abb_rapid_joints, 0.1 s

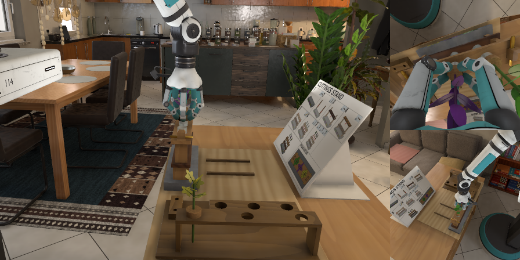R joints -35 39 105 2 36 15, 485 304 190, -2 2 -100, 95 31 -1, 25, tips 0 -21 144, 20 -7 145, 12 16 145, -12 16 144, -19 -7 145. Torso joints 830. Base. Camera 527 -672 475, -1 95 -32, 100 1 2
MoveAbsJ [-34.8,39.1,104.9,2.3,36.3,15.0], vmax, fine, tool0;
g_MoveTo 24.7;
Set_thumb [0.0,-21.1,144.5];
Set_index [20.2,-6.8,144.7];
Set_middle [12.1,16.4,144.5];
Set_ring [-11.6,15.9,144.4];
Set_little [-18.9,-6.7,144.6];
Set_torso [830.1];
Set_base [0.0,0.0,0.0];

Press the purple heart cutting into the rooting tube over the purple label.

MoveAbsJ [-34.7,38.2,105.3,2.2,36.9,15.0], vmax, fine, tool0;
g_MoveTo 9.9;
Set_thumb [0.0,-1.2,132.5];
Set_index [-9.8,0.8,123.6];
Set_middle [-4.0,-7.5,125.5];
Set_ring [5.5,-6.9,125.5];
Set_little [9.9,1.7,123.8];
Set_base [0.1,0.0,0.0];
